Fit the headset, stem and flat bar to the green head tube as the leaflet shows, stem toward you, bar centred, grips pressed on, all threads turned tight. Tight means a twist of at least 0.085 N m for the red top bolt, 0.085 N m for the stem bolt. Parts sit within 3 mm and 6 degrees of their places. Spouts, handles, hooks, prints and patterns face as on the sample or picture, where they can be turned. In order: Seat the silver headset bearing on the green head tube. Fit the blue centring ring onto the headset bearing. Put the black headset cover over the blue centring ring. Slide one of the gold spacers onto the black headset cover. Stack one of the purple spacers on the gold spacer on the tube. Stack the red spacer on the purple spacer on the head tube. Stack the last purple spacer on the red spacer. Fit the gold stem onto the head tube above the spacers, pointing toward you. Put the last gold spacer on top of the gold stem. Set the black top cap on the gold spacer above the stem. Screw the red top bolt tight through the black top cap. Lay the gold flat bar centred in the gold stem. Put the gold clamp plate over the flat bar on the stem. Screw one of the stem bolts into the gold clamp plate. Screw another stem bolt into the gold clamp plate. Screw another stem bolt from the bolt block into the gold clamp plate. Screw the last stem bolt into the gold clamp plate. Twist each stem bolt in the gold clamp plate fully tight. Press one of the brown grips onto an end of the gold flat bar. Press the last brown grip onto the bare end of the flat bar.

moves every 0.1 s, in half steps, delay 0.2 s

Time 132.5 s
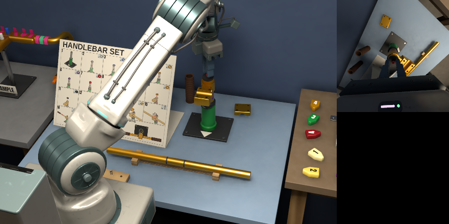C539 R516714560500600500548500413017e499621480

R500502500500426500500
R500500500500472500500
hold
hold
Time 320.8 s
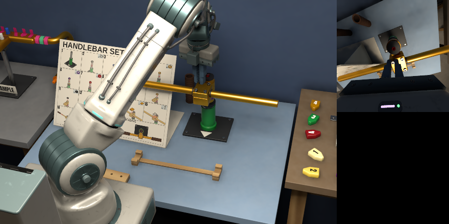C539 R509716552500600500585500448009e496614475

R501506497500548500500
R501506497500598500500
R501506497500622500500
R501506497500624500500
R501506497498624501500
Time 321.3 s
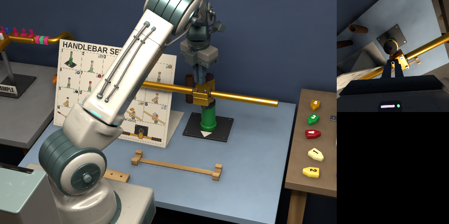C539 R509716552500600501556501417009e492612477

R501504497498624501500
R501504496498624501500
R501504496500624500500
R501504496500624500500
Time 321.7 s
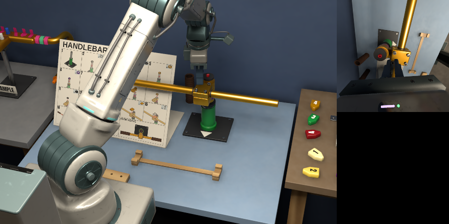C539 R509716552500600500472500404009e485609481

R499504496498624501500
R499504496498624501500
R499504496498624501500
R499502496500624500500
